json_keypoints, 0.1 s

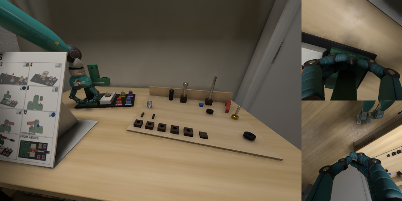R 332 -272 336, 0 1 -100, 0 100 1, 0, tips 0 -7 145, 12 3 146, -12 3 146. L 359 605 24, 4 4 -100, -83 56 -1, 19, tips 0 19 130, 12 -17 131, -12 -17 131. Base. Head 37 26. Camera 181 55 267, 72 54 -44, 60 -80 0
{"right": {"points": [331.8, -273.1, 456.0, 331.9, -282.3, 336.0, 331.8, -262.3, 336.1], "thumb": [0.0, -7.2, 144.9], "index": [11.5, 3.0, 146.2], "middle": [-11.5, 3.0, 146.2]}, "left": {"points": [354.7, 600.0, 143.9, 343.3, 616.3, 23.9, 375.5, 594.4, 24.2], "thumb": [0.0, 19.3, 129.7], "index": [11.5, -16.6, 130.5], "middle": [-11.5, -16.8, 131.1]}, "base": [0.0, 0.0, 0.000], "head": [0.644, 0.454]}

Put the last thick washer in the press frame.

{"right": {"points": [331.9, -272.8, 456.2, 332.0, -282.1, 336.2, 331.9, -262.1, 336.3], "thumb": [0.0, -6.2, 144.5], "index": [11.5, 1.6, 145.7], "middle": [-11.5, 1.6, 145.7]}, "left": {"points": [354.7, 600.1, 144.3, 341.6, 617.5, 24.3, 377.3, 593.3, 24.7], "thumb": [0.0, 21.3, 129.7], "index": [11.5, -19.5, 130.5], "middle": [-11.5, -18.2, 131.1]}, "base": [0.1, -0.1, 0.000]}
